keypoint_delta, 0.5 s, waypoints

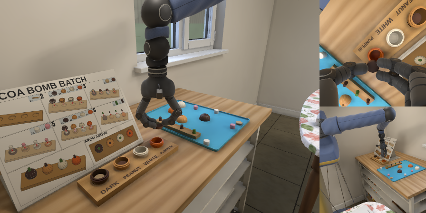R -8 322 626, 1 100 1, -100 1 -1, 17, tips 0 -21 158, 15 17 160, -15 18 160. Base. Camera 415, -1 37 93, 100 1 0

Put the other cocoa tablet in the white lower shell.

R442519435496499499505499499t500502500i500500500m500499499 B500500500
